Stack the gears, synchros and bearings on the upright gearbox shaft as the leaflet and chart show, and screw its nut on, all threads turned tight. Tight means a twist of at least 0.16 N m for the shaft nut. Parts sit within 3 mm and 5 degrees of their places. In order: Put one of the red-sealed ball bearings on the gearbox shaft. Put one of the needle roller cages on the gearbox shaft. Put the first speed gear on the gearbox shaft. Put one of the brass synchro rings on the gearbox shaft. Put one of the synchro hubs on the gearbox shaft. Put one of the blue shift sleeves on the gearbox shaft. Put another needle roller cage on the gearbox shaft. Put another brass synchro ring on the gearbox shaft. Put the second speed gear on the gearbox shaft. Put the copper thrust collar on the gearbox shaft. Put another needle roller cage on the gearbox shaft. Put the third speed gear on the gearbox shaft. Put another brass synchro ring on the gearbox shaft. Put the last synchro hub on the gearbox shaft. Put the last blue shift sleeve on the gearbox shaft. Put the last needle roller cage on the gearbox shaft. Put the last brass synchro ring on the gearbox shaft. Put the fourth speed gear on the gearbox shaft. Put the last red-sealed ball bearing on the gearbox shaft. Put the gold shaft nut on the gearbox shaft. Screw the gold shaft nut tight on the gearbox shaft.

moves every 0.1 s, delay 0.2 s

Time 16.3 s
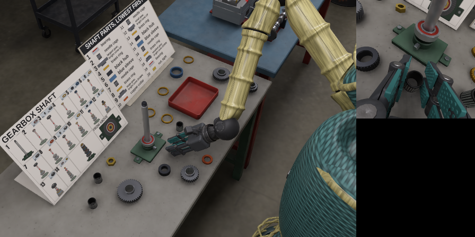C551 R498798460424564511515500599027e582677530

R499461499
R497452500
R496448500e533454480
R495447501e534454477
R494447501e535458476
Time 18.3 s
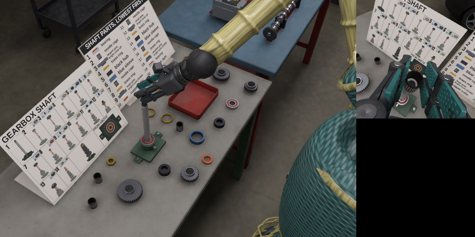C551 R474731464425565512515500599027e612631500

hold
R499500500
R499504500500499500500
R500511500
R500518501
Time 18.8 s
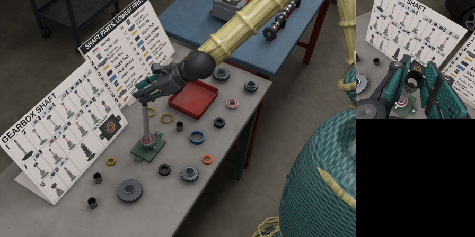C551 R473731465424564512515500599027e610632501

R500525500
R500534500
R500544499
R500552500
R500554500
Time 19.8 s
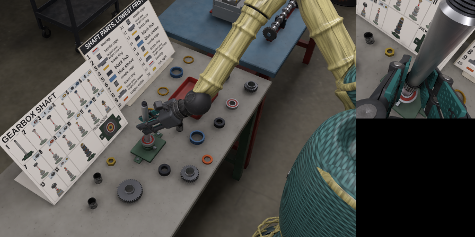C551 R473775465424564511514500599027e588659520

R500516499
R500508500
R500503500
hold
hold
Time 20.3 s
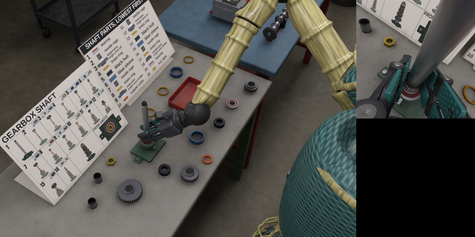C551 R473785465424564511514500599027e581670525

R500501500500500499519
hold
hold
hold
R504497499
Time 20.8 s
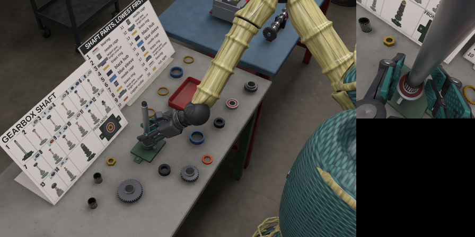C551 R473785465425565511514500599046e581670524

R511494498
R520490495
R528486492e517485500
R525488487500500500540e511486495
R512494479500500500540
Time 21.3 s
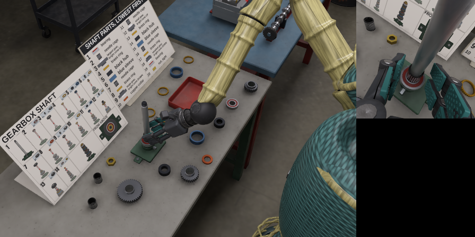C551 R480782463425565511514500599046e584668525

R499502469500500500540
R490506458500501500540
R485507452500500500521e460503465
R479508451
R474508454500500500500
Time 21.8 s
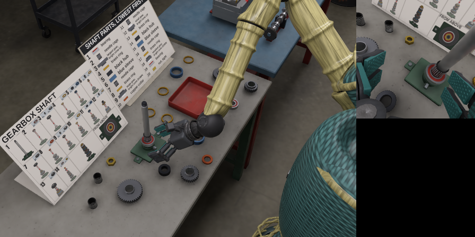C551 R482781447424565511515500599106e579665518

R469508457
R467507462e468510465
R467506466
R472504475
R481503485
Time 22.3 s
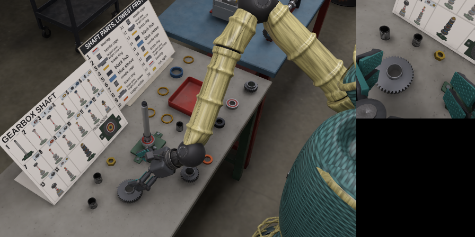C551 R466785423425565512515500599106e558669497

R490501493
hold
hold
hold
R499507500
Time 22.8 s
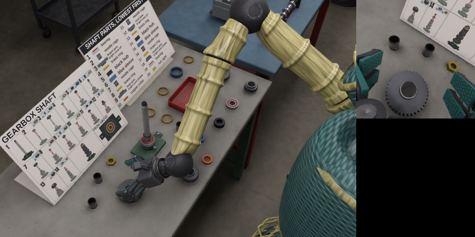C551 R459787417424565511515500599106e551672489

R499515499
R499522499
R499525500e489517498
R500521500
R500513499
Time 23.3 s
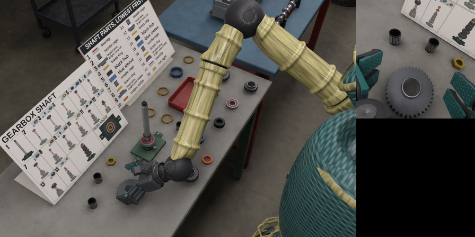C551 R458794417425565511514500599106e548677489

R500505500
hold
hold
hold
R500500500500500500466
hold
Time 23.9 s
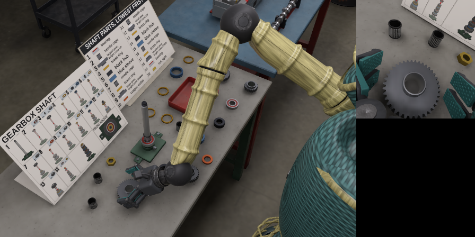C551 R458799417424564511514500599106e546682489

hold
hold
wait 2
R500496500
R500488500
R501474501
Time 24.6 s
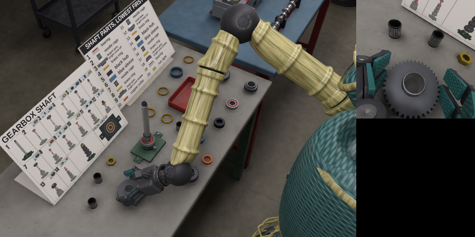C551 R458799417424564511514500599088e546682489

R502459502e519469500
R502449504e525463501
R503446507e529462503
R503446509e531464505
R503447511e532467505
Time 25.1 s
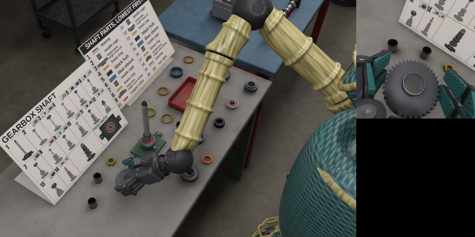C551 R458780419424565511515500599088e553670490

R504447512e533468505
R504447513e534470506
R504448515e535473506
R504448516e536476507
R506450519e535479510
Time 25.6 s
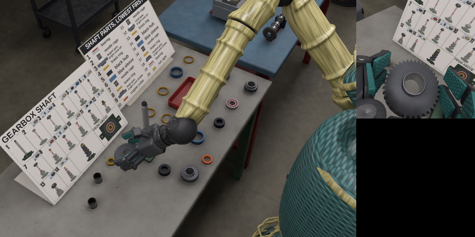C551 R460752425425565511514500599088e571652493

R507452523e536482513
R508461528e534488516
R509475531e529495519
R510488536e526500524
R511498543e525505529
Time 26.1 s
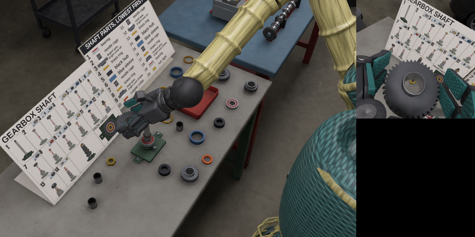C551 R464729438424565511515500599088e591641500

R512505546e525509530
R513509543e522510527
R510509533e517509521
R506505520e510506513
R504503510e505503506
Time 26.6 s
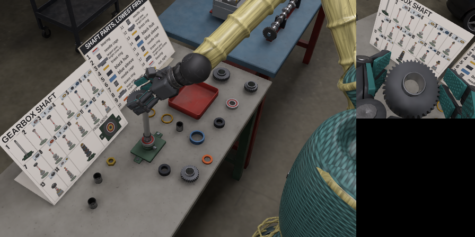C551 R470731461424564511514500599088e604645515

R502500503e502500501
Re500499499
hold
hold
R501505500
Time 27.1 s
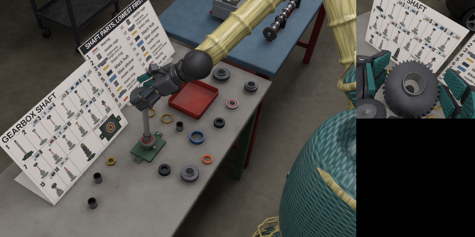C551 R471732465424565511515500599088e607646519

R500514500
R500528500
R500539500
R500546500
R501550500
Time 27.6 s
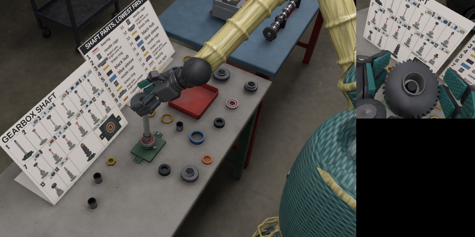C551 R471739465425565511515500599088e604649521

R501551500
R501548499
R502540499
R502531499
R501520499
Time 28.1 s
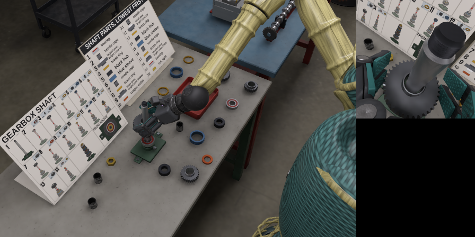C551 R471767465424564511515500599088e590667528

R501514499
R501516500
R501519500
R500516500
R500510500
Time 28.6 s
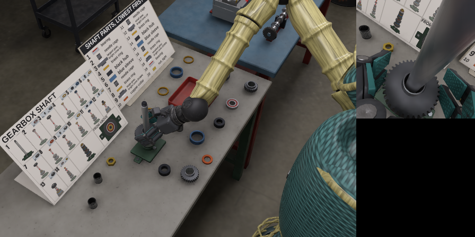C551 R471782465424565511515500599088e584677532

R500503500
R500500500
hold
hold
R500501500500500500518
hold
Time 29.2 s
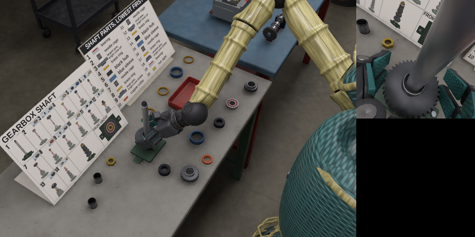C551 R471786465424564511514500599088e582681533

hold
hold
R504498499
R511494498
R522488497
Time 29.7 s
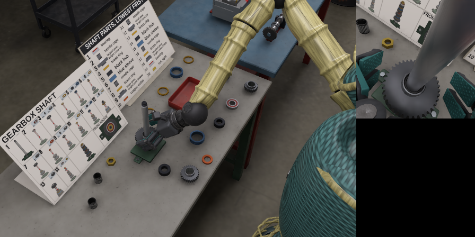C551 R471786465424564511514500599106e582682533

R533483495e522481503
R534482498
R526485505
R514490519500500499460
R506493534
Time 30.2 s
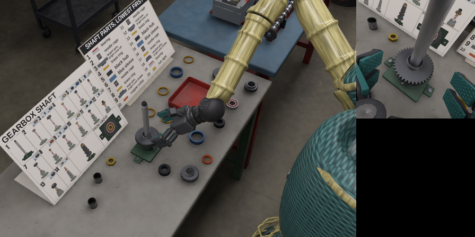C551 R486778464424564511514500599106e591675535

R499496544500500500500
R493500549
R486506550
R479511547
R475515542
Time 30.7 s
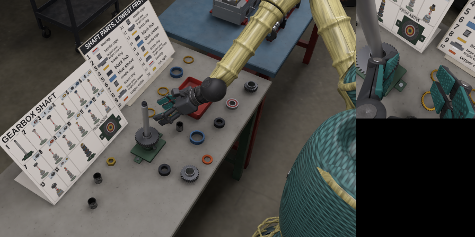C551 R486776486424564511514500599066e607674543

R474517535
R478515526
R485510516e491507500
R492505507
R497501502
